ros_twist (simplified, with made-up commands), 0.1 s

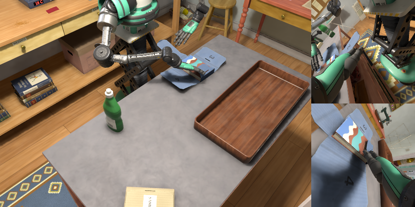R 534 -148 980, 32 -9 -94, 30 95 0, 31, tips 56 104 74, 27 146 93, 5 153 102, -18 145 97, -40 122 85. L 274 178 968, 0 1 -100, 14 99 1, 28, tips 55 -104 75, 27 -143 97, 5 -150 107, -17 -144 98, -40 -123 85. Base. Camera 1133 -1047 1967, -46 49 -74, 73 68 0

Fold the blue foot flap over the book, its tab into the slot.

right_twist: {linear: {x: 0.000, y: 0.000, z: 0.000}, angular: {x: 0.00, y: 0.00, z: 0.00}}
right_gripper: {position: 0.029}
right_thumb: {thumb_x: 0.000, thumb_y: 0.000, thumb_z: 0.000}
right_index: {index_x: -0.005, index_y: -0.012, index_z: 0.014}
right_middle: {middle_x: 0.000, middle_y: 0.000, middle_z: 0.000}
right_ring: {ring_x: 0.000, ring_y: 0.000, ring_z: 0.000}
right_little: {little_x: 0.000, little_y: 0.000, little_z: 0.000}
left_twist: {linear: {x: -0.026, y: -0.091, z: -0.053}, angular: {x: -0.02, y: -0.04, z: -0.06}}
left_gripper: {position: 0.028}
left_thumb: {thumb_x: 0.000, thumb_y: 0.000, thumb_z: 0.000}
left_index: {index_x: 0.000, index_y: 0.000, index_z: 0.000}
left_middle: {middle_x: 0.000, middle_y: 0.000, middle_z: 0.000}
left_ring: {ring_x: 0.000, ring_y: 0.000, ring_z: 0.000}
left_little: {little_x: 0.000, little_y: 0.000, little_z: 0.000}
cmd_vel: {linear: {x: 0.000, y: 0.000}, angular: {z: 0.00}}
